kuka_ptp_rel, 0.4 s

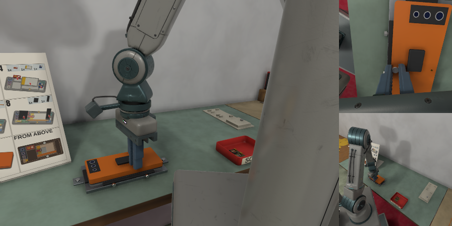R joints -40 24 24 134 -23 26 -45, 233 310 42, 0 -1 -100, 79 61 0, 10. Torso joints 481. Base. Camera -197 232 325, 94 1 -34, 3 -100 5

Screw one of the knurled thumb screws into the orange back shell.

PTP_REL {A1 -13.35, A2 -1.44, A3 -15.16, A4 0.12, A5 13.88, A6 -1.87, A7 38.38}
GRIP(6.6)
